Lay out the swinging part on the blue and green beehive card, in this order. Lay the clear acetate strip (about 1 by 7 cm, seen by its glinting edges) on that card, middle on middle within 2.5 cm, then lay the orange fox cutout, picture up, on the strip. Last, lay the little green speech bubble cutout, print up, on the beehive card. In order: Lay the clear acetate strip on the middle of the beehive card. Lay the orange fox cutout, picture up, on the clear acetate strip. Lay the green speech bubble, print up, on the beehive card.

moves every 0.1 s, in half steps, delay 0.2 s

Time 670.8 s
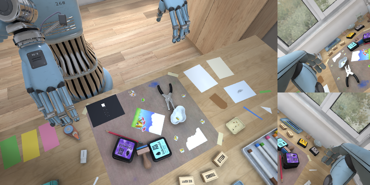C559 R452604306500600500545500411108t516523626i525655627m507655627r489656622l472656603e368589322 L532602386500600500455500589108t516477626i525345627m506345627r489344622l472344603e518608474

hold
Li499500500m500502500
Li497500500m499522502r500512503l500503502
Li494500500m498556492r499548501l502530515
Li493500500m500571471r500578477l507571508
Lm502557455r502572450l509585471
Lr502539454l504555448
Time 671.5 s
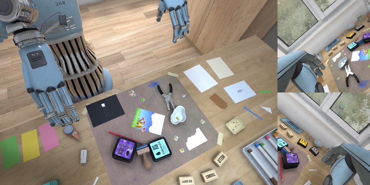C559 R452604306500600500545500411108t516523626i525655627m507655627r489656622l472656603e368589322 L532602386500600500455500589101t516477626i521345627m505374628r488365626l473354610e518608474

Li499500500l501519460
Lt500501500m500502495r501501496l500502481
Lr500501497
Lt500500499l501500496
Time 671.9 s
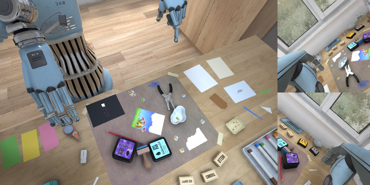C559 R452604306500600500545500411108t516523626i525655627m507655627r489656622l472656603e368589322 L532602386500600500455500589073t516477627i517345627m507431584r490436575l479439570e518608474

Ri499500500m500494501r500499500 Lt500499500l501500498
Ri496500500m499470500r499485504l500493505
Ri493500500m499432482r499436494l503458517
Ri493500500m500431464r501416465l508420499
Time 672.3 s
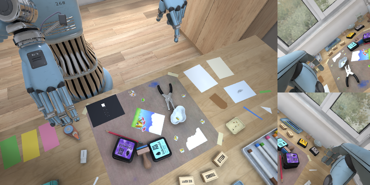C559 R452604306500600500545500411108t516523626i525655627m507654628r489656622l472656603e368589322 L532602386500600500455500589074t516478626i516345627m507431582r490437573l479439563e518608474

Ri497500500m500455463r503435448l508419460
Ri498500500m501483478r502474465l503454448
Rm501495491r501494483l502490464
Rt500499500m501497492r501499493l501500490
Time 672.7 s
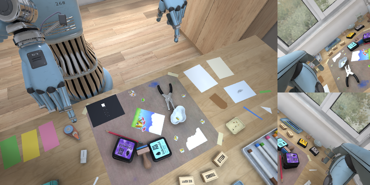C559 R452604306500600500545500411079t516523626i517655627m505580601r489576601l478587612e368589322 L532602386500600500455500589073t516477627i516345627m507431582r490437572l479439563e518608474

Rt500499499l501500497
Rt500500499l501500497 Lt500497500i500503500
R498502501500498500500t500501500 L497502497i500505502m500500499r500500498l501500499
R498506501500496500500 L492504492i500504500m501500500r500500499l501500500
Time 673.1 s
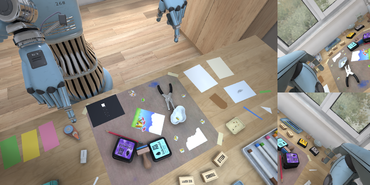C559 R452604306500600500545500411074t516522626i517656627m507570582r491563573l479560566e368589322 L532602386500600500455500589073t516477627i516345627m507431582r490437572l479439563e518608474

R496514501502492500500 L485508484t500498500i500504501l501500499
R495520503501488502500 L479510476500500502500t500493502i500511503m500501496r500500497l501500497
R493524504501484502500 L473514469t500497500i500501500m499500500r500499500l501500500
R493526504501480502500 L469518466501500502500t500496501i500505501m500500499r500499498l501500499
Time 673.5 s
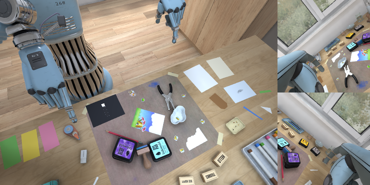C559 R452606306500600501548501412073t516523626i517656627m507569581r491563572l479561563e366590322 L530603384500600500455500589067t516474627i516350628m508431581r490437572l479439563e518608473

R493528502501480502500 L467518465501502502500t500501500i500498498m500500502r500499502l501500502
R493530504503480503500 L470518464t500499501i500501498r500500501
R493530504503482503500 L470518464500500502500t500495499i500501498
R493530504501482502500 L467518465499500504500t500495501i500502500r500500499l501500500
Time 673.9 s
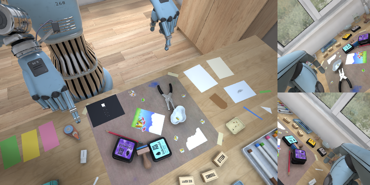C559 R451611307498600501558502418073t516523626i517656627m507569581r491563572l479561563e360594323 L525607378498600501455498589060t516470628i516356629m507431580r491437570l479439561e520606470

R491530502501480502500 L467518465t500495498i500503500r499500500
R493528502503480503500 L468518463t500496499i500505500
R493528504503482503500 L468518463500502502500t500497499
R493530504501482502500 L470518464i500505500
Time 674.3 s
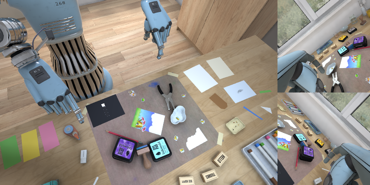C559 R449618308494600502570505429073t516523626i517656627m507569581r491563572l479561563e354597325 L517611369496600501456497590055t516466628i516357628m507432581r491437572l480439563e522603464

R493530504501480502500 L470518464500500502500t500495500
R493530504503480503500 L468518463499500504500i500505500
R493528504503482503500 L468518463t500495501
R493528504501482502500 L469518466501502502500t500495500i500505500
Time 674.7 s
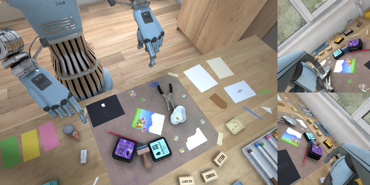C559 R447625309492600503580508440073t516523626i517656627m507569581r491563572l479561563e349600326 L510616361495600502456496590048t516462627i517364628m507431581r490437572l480439563e524603456

R495530503501480502500 L469518466t500495500
R496530501503480503500 L468518463500500502500t500496500i500504500
R498530501503482503500 L468518463499500504500t499495500
R497530503501482502500 L470518464t499498500i500503500m500500498r500500498l501500498
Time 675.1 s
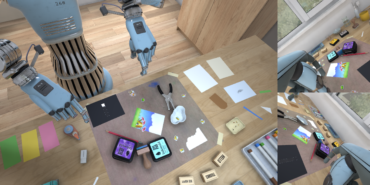C559 R446632309489599503587511453073t516523626i517656627m507569581r491563572l479561563e345602328 L503620353493600503457495590039t517455628i517369627m507431581r490437572l480439563e524605446

R497530503501480502500 L469518466500500502500t499497500i500503500m500500501r500499500l501500500
R495530503501480502500 L467518465500502502500i500502500m500501500r500500499
R496532501503482503500 L468518463500502502500t500497500i500502500m500501497r500500497l501500498
R498530501503482503500 L470518464500500502500t500495500i500505500m500501500r500500501l501500501
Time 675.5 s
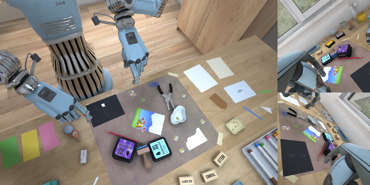C559 R445638310486599503593514467073t516523626i517656627m507569581r491563572l479561563e343604329 L496624345491600503457494590034t517452628i517373627m507430581r490437571l479439562e522609435

R500526502502482500500 L470520464500500502500r500500501
R498522501502486500500 L469522466500500502500t499495500i499505500
R498516501501490502500 L471524468499500504500t499495500i499504500
R499510504500492502500 L473526469t499495500i500505500
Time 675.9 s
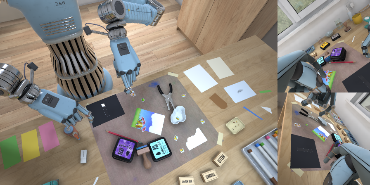C559 R445644310484599503596516479073t516523626i516656627m507569581r491563572l479561563e343606329 L490628338490599503457493590028t517449628i517377627m507431581r491437571l480439562e519613425

R500506502500496500500 L474530471500502502500i500504500
L474534471501502502500t499492499i500505500
L476534471t499499500i500502500m500501499r500500499l500500499
L476534473500500502500t499499500i500503500m500501500r500499500l501500500
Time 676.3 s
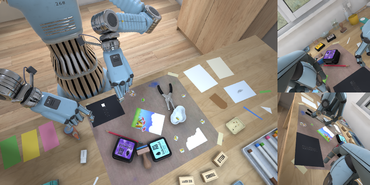C559 R444648310483598502598517486073t516523626i516656627m507569581r491563572l479561563e344607330 L483634330488599503458492590020t517444628i516383627m507431582r491437572l480439563e515617418

L476534473t499496499i500504500l501500500
L476534473500500502500t499490498i500505500
L478530474499500504500t499489500i500504500
L481526479t500499500i501504500m501501499r500500499
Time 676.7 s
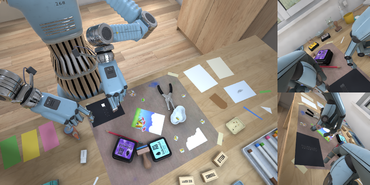C559 R444648310483598503598517486073t516523626i516656627m507569581r491563572l479561563e344607330 L478641324486599504459490591017t517442628i516386627m506431582r491437572l480439563e510621413

L487520486t499498499i500504500m501500500
L492512490t499496501
Lt499493501i500501500
L498500500i501502499m500501497r499500497l500500498
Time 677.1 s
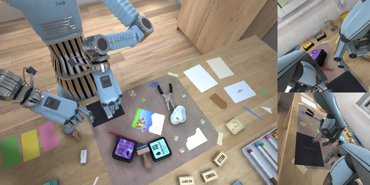C559 R444648310483598503598517486073t516523626i516656627m507569581r491563572l479561563e344607330 L473648319485599504459490590007t517435627i516392628m507431581r491437572l480439563e506624410

Lt498500498i500501500m500499499r499500500l501500500
Lt499500498l501500501
Lm500499500
R501506502 Lt498503500
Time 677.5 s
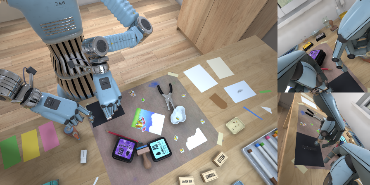C559 R444648310483598503598517486073t516523626i516656627m507569581r491563572l479561563e344607330 L473649318485599504459490591000t518426628i517394627m507432582r490437570l479439561e506625410

R501514502500502500500
R501518502 Lt499501500
R501518502
R501514502
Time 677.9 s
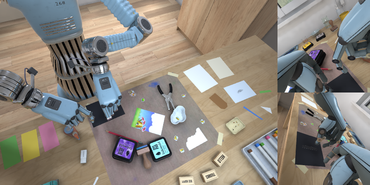C559 R444649310483598503597517486073t516523626i516656627m507569581r491563572l479561563e344608330 L473649318485599504459490591000t517428626i516393628m507431581r490437572l479439563e506625410

R501506502
hold
R500502500
R500504500
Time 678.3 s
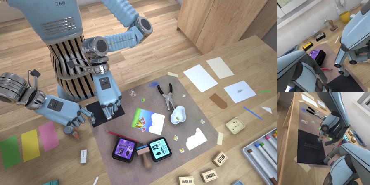C559 R445652311483598503597517485073t516523626i516656627m507569581r491563572l479561563e344609331 L473649318485599504459490591000t517428626i516393628m507431581r490437572l479439563e506625410

R500506502
R498506501
R498506501
R498508500
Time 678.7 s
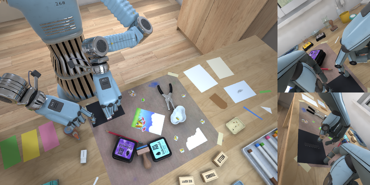C559 R445653311483598503597517485073t516523626i516656627m507569581r491563572l479561563e344610331 L473649318485599504459490591000t517428626i516393628m507431581r490437572l479439563e506625410

hold
hold
Ri499499501 L502508500502506500500
R498508501 L504516501502510500500
